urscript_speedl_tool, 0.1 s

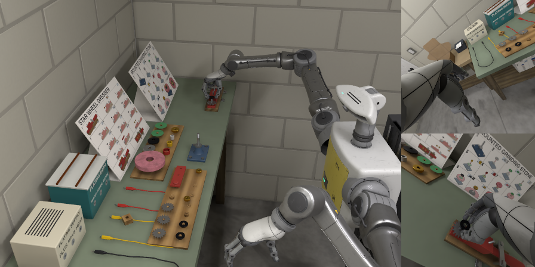R 55 1002 1951, -2 100 -1, -99 -2 16, 25, tips 15 29 134, 27 71 136, 7 70 135, -11 47 61. L 136 881 782, 0 100 0, 100 0 2, 104, tips 9 10 133, 25 -112 135, 7 -113 135, -11 -113 131. Base. Camera 1083, 0 53 85, 100 0 0

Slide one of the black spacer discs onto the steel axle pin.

speedl(in_tool([0.001, 0.000, 0.014, 0.00, 0.00, 0.00]), a=5) # right
rq_move(231) # right
set_thumb([0.000, 0.000, 0.000]) # right
set_index([0.000, 0.000, 0.000]) # right
set_middle([0.001, -0.009, 0.003]) # right
set_ring([0.000, 0.000, 0.000]) # right
speedl(in_tool([0.000, 0.000, 0.000, 0.00, 0.00, 0.00]), a=5) # left
rq_move(0) # left
set_thumb([0.000, 0.000, 0.000]) # left
set_index([0.000, 0.000, 0.000]) # left
set_middle([0.000, 0.000, 0.000]) # left
set_ring([0.000, 0.000, 0.000]) # left
set_base([0.000, 0.000, 0.00])
